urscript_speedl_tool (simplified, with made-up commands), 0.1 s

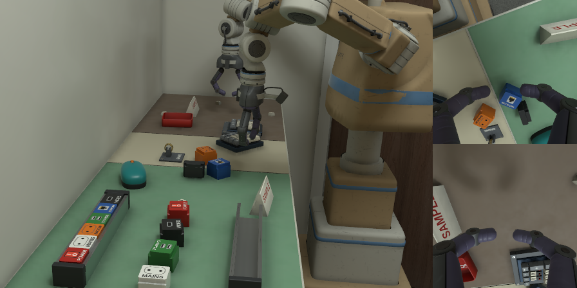R 58 428 1805, 0 100 -1, 96 -1 -29, 21, tips 0 -19 130, 0 18 131. L 95 407 1229, 0 100 0, -35 0 -94, 39, tips 0 29 130, 0 -27 131. Base. Camera 1355, 1 32 95, 100 -4 0

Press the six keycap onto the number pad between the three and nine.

right: speedl(in_tool([0.261, -0.151, 0.004, 0.02, -0.01, 0.37]), a=5)
right: rq_move(212)
right: set_thumb([0.000, 0.000, 0.000])
right: set_index([0.000, 0.000, 0.000])
left: speedl(in_tool([0.000, 0.000, 0.000, 0.00, 0.00, 0.00]), a=5)
left: rq_move(176)
left: set_thumb([0.000, 0.000, 0.000])
left: set_index([0.000, 0.000, 0.000])
set_base([0.000, 0.000, 0.00])
